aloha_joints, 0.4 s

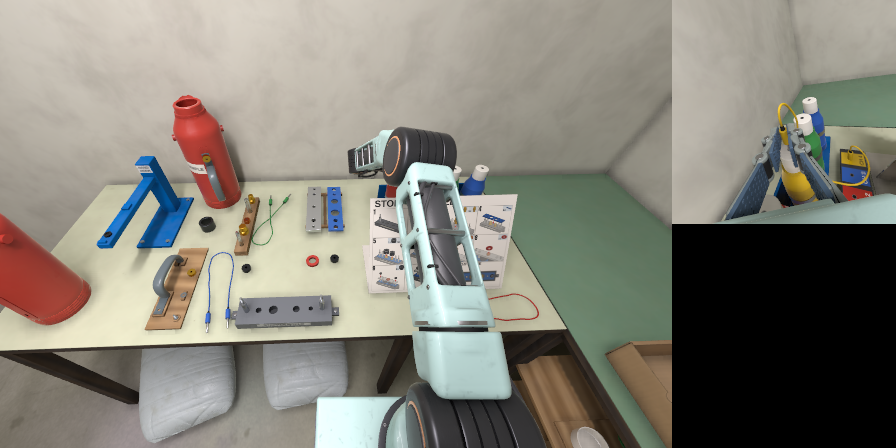R joints 0 67 12 64 80 -69 -53, 785 -170 255, 45 -85 -28, -88 -47 0, 13. Torso joints 426. Base. Head 0 47. Camera -1 135 782, 68 0 -73, 0 -100 0
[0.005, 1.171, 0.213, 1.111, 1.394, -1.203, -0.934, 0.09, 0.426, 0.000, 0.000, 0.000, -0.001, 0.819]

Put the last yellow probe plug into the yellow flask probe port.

[0.001, 1.196, 0.211, 1.096, 1.391, -1.201, -0.925, 0.00, 0.426, 0.000, 0.000, 0.000, -0.002, 0.819]
